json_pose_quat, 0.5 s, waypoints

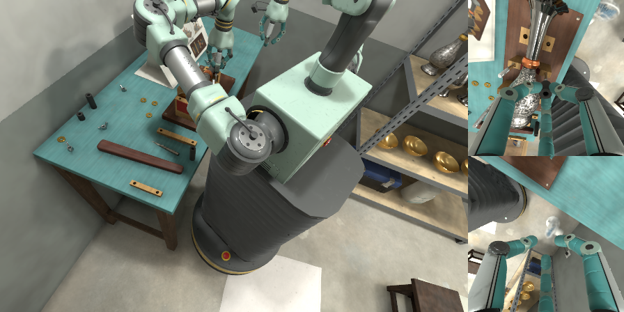R 382 -339 1030, 0 0 -100, 42 -91 0, 33, tips 0 -25 146, 22 12 146, -22 12 146. L 427 -103 969, -1 1 -100, -31 -95 -1, 14, tips 0 14 146, 13 -8 146, -14 -8 147. Base. Camera -83 478 1522, 27 -50 -83, -71 -68 18
{"right": {"position": [0.382, -0.339, 1.030], "rotation": [0.000, -0.976, -0.216, 0.001], "gripper": 0.033, "thumb": [0.000, -0.025, 0.146], "index": [0.022, 0.012, 0.146], "middle": [-0.022, 0.012, 0.146]}, "left": {"position": [0.427, -0.103, 0.969], "rotation": [0.006, -0.988, 0.156, 0.007], "gripper": 0.014, "thumb": [0.000, 0.014, 0.146], "index": [0.013, -0.008, 0.146], "middle": [-0.014, -0.008, 0.147]}, "base": [0.000, 0.000, 0.000]}

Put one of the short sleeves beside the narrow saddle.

{"right": {"gripper": 0.034, "thumb": [0.000, -0.025, 0.147], "index": [0.022, 0.012, 0.147]}, "left": {"position": [0.427, -0.104, 0.947], "gripper": 0.000, "thumb": [-0.001, 0.003, 0.140], "index": [-0.003, 0.000, 0.137], "middle": [0.005, 0.003, 0.135]}}
